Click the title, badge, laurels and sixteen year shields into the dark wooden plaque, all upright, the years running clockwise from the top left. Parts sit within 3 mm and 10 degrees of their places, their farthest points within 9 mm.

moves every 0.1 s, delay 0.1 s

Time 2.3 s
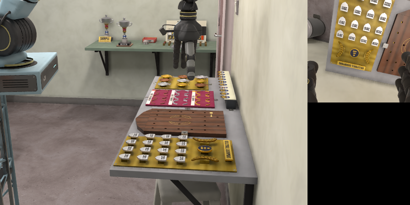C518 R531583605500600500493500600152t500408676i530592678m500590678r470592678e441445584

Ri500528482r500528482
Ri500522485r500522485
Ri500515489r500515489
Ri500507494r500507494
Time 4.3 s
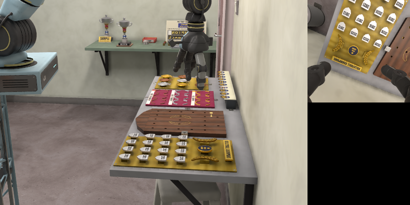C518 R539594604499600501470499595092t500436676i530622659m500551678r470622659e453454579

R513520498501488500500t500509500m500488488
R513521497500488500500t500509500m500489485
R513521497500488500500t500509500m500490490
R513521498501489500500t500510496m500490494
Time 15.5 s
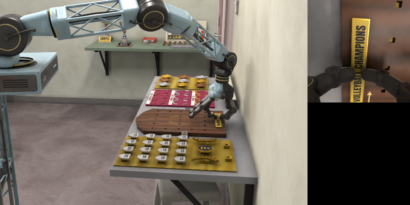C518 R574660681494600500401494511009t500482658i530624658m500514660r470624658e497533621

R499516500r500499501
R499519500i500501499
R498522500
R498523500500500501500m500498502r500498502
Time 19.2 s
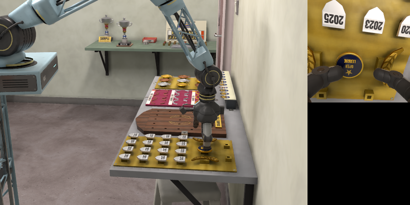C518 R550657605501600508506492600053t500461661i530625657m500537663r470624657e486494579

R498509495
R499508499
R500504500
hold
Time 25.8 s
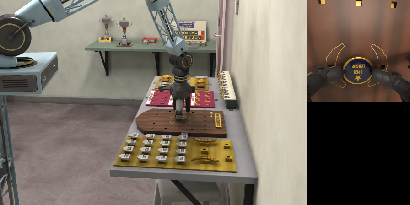C518 R531659685501600510514490599048t500462659i530600675m500533660r470594676e480495636

R500505500
R500504500
hold
hold
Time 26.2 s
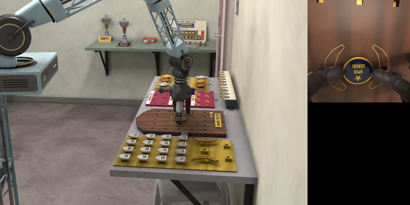C518 R531661686501600510514490599048t500462659i530600675m500533660r470595676e481496636

R500500500t500504499m500495498
Rt500501499m500498499
Rt500500501m500501500
Rt500499501
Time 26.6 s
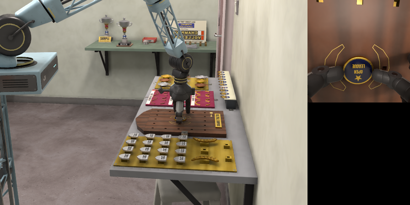C518 R531661686501600510514490599048t500462659i530600675m500533660r470595676e481496636

Rt500498503m500502501
Rt500498503m500502502
Rt500498504i500502499m500503503r500502499
Rm500502502
Rt500497502
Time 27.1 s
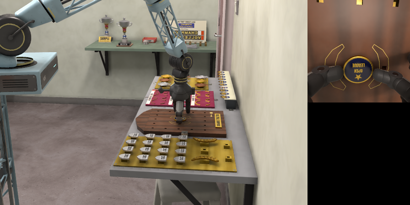C518 R531660686501600510514490599052t500461662i530600674m500536662r470595675e481496636

R500500499498499500500t500496502e497500508
R500498499497498500500t500500498i500524483m500498498r500529482e494498512
R499497500497498500500t500502497m500495498e496498508
Rt500502497m500491498e499499502
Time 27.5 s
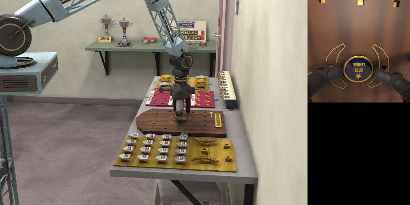C518 R531660685501600507512493599052t500460662i530612667m500535662r470611668e479495640

R500498500m500489499
Rm500489499
R500498501m500495500
Rt500501500m500499500r500501499
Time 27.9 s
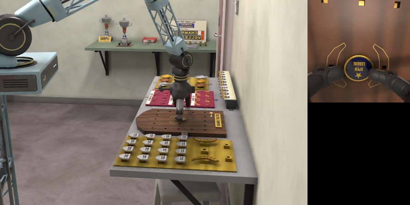C518 R531659685501600506512494599039t500462660i530624657m500524660r470624658e479495640

Rt500502498i500498501m500500499r500500499
R499501500i500500499m500498500r500501499
Rt500505498i500501499
R500502499t500508499
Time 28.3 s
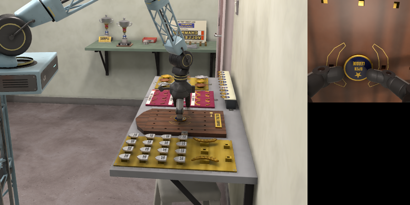C518 R531659686501600506512494599037t500463659i530623658m500523660r470621660e479495640

R500503499t500511500
R500504500t500507500
R500506500t500505500
R500509500t500504500
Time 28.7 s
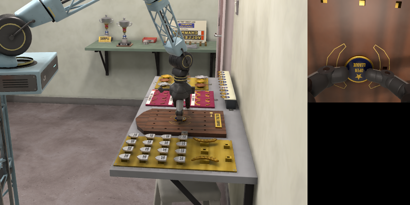C518 R531660685501600506512494599027t500472658i530625656m500521660r470622659e479495640

R500513501
R500517502t500504501
R500519502t500499501i500499501
R500521503i500497503m500499501r500501499
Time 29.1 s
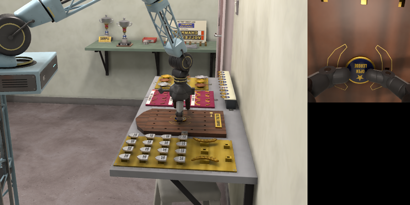C518 R531661685501600505512495599026t500474655i530625656m500523659r470622659e480497641

Ri500496503
Rr500500499
R500519501
hold
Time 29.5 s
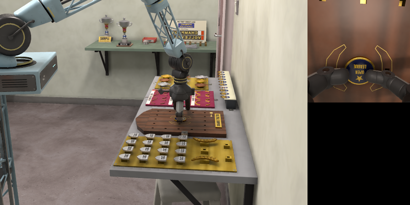C518 R531662685502600505512495599027t500472653i530621660m500521657r470621660e480497641

Ri500500501m500503503r500503497
R500516501
R500512502
R500505502i500500499
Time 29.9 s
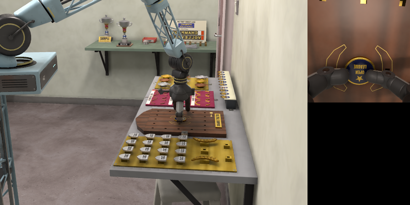C518 R531662685502600505512495599027t500472653i530622659m500522656r470617663e480497641

R500497501
R501489494i500502498
R502483484
R504484469i500505496m500502501r500505496
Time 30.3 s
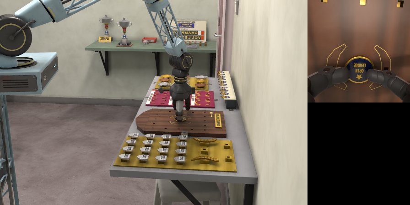C518 R531660684501600505512495599029t500472657i530618663m500524659r470617664e479495639

R507490458t500503501i500507494m500499501r500508493
R508495450
R508496447t500501500i500503497m500499499r500504496
R507496445t500501500i500501499m500499500r500503497
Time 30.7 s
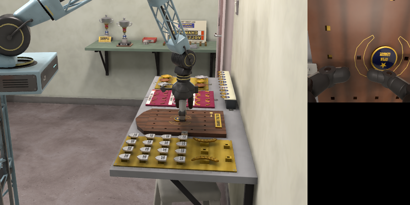C518 R534655666501600506512494599027t500474658i530624658m500524660r470622660e481488623

R508497444t500503500m500497500r500503497e503495466
R508499444499500501500t500500499i500499500m500499500r500503497e503496467
R508499445t500501500i500501499m500499500r500504496
R508500445i500501499m500499500
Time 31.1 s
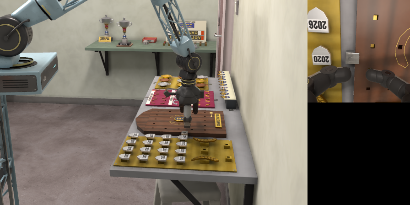C518 R537654645501600506512494599024t500475658i530624658m500522660r470620661e482487612

R508500444i500500501r500504497
R508501445t500501500i500501500r500505495
R508501445i500499501r500504496
R508502445499501500500i500499501m500499500r500501499
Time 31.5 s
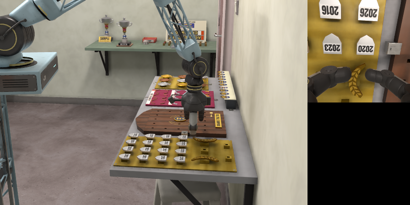C518 R541653622501600505512495599023t500475658i530625657m500521660r470622660e483486596

R508503445i500500499r500502499
R507504449i500499501r500499501
R506504453r500498502
R505505459t500501500i500503497r500500499
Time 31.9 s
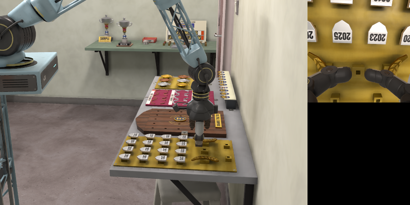C518 R545655599501600505512495599022t500476658i530622659m500520660r470624657e483488580

R505506466i500502498m500499500r500502498
R505508475499500500500t500502500i500502498m500500501r500504496
R503510483i500504497m500500501
R501509492m500501500
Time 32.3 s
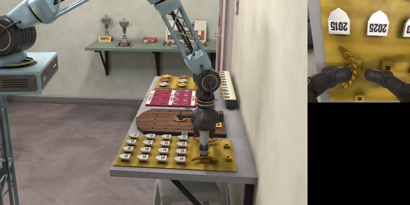C518 R547658584500600504512496599020t500477658i530622660m500520660r470621661e483493570

R500507497i500502498m500500499
hold
hold
R500500500
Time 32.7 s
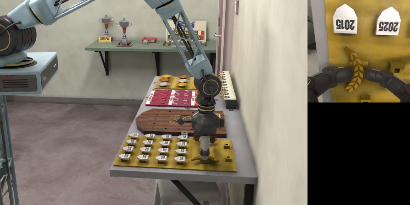C518 R547660582500600504512496599020t500477658i530625657m500520660r470621660e484494570

hold
hold
R501500500500499500500
R501501500
R501501500501499500500
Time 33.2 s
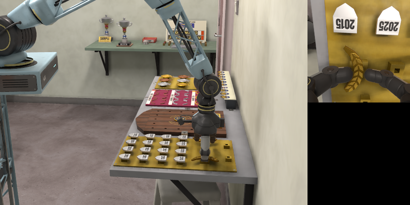C518 R547660582501600504511496599020t500477658i530625657m500520660r470621660e484494570

R501501501501498500500
R501500500
hold
hold
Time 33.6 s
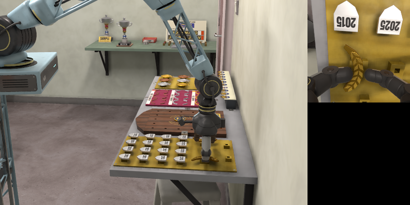C518 R548661582500600504510495599020t500477658i530624657m500520660r470621660e484495568

Rt500503500m500497500r500504497
Rt500505500m500495500
hold
Rt500501500m500495500
Rm500499499
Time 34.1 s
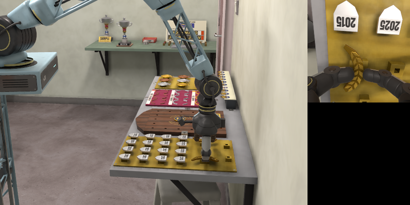C518 R548660582500600504510495599014t500480658i530624657m500517660r470624657e484495568

Rt500501498i500496503m500496498r500496503
R500499500t500502498i500493506r500493506
R500496500t500503498i500493506m500495498r500493506
R500492501i500492506r500492506
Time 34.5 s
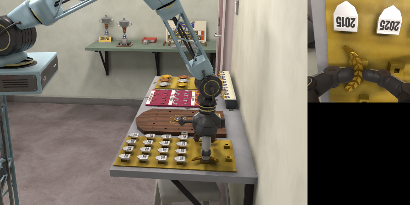C518 R548660582500600504510495599013t500480658i530621660m500516660r470621660e484495569

R499487504i500492506m500497499r500492506
R499485512i500492506m500496498r500492506
R498487522t500503499i500492505m500497499r500492505
R497491532i500494504
